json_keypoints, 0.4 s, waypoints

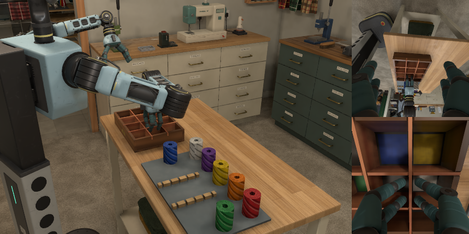R 406 -148 60, -1 0 -100, -38 -92 0, 14, tips 19 -15 130, 19 15 131, -19 15 131, -19 -15 131. L 533 235 250, -14 -46 -88, 95 -30 0, 112, tips 19 66 131, 19 -66 131, -19 -66 131, -19 66 131. Base. Camera -504 -1116 748, 66 61 -44, 67 -74 0
{"right": {"points": [407.5, -148.0, 179.7, 412.7, -132.0, 59.7, 399.8, -163.4, 59.7], "thumb": [18.5, -15.1, 130.5], "index": [18.6, 15.0, 130.8], "middle": [-18.6, 14.5, 130.8], "ring": [-18.6, -15.1, 131.0]}, "left": {"points": [550.2, 290.6, 355.0, 595.8, 215.6, 250.0, 470.2, 255.3, 249.8], "thumb": [18.6, 66.1, 131.0], "index": [18.6, -66.1, 131.0], "middle": [-18.6, -66.1, 131.0], "ring": [-18.6, 66.1, 131.0]}, "base": [0.0, 0.0, 0.000]}

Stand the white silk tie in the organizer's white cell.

{"right": {"points": [403.9, -191.0, 249.7, 419.1, -154.5, 130.0, 389.5, -225.6, 129.4], "thumb": [18.5, -36.1, 130.5], "index": [18.6, 36.0, 130.8], "middle": [-18.6, 36.5, 130.8], "ring": [-18.6, -36.1, 131.0]}, "left": {"points": [550.3, 290.1, 355.1, 595.7, 214.8, 250.2, 470.4, 255.4, 249.4]}, "base": [0.4, -0.1, 0.000]}
